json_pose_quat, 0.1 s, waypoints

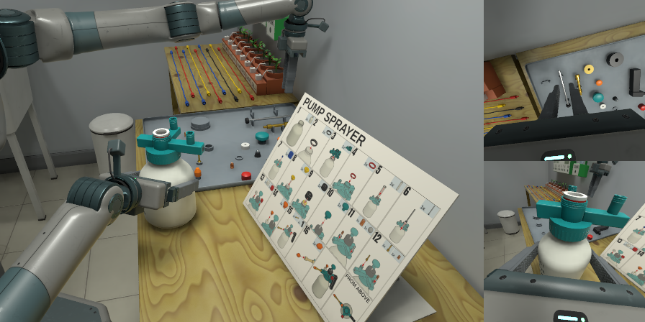R 456 189 93, 1 91 -42, 100 -1 0, 117. L 615 733 135, -7 1 -100, 44 -90 -5, 24. Base. Camera 836 -485 593, -25 82 -51, 96 29 0
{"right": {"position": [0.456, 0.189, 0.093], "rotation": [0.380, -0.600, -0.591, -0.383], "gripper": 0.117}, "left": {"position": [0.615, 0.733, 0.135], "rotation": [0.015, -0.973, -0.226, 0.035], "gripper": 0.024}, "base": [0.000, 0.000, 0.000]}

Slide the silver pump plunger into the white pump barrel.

{"right": {"position": [0.455, 0.188, 0.094], "rotation": [0.381, -0.601, -0.590, -0.382], "gripper": 0.107}, "left": {"position": [0.623, 0.758, 0.069], "rotation": [0.060, -0.961, -0.267, 0.023]}}
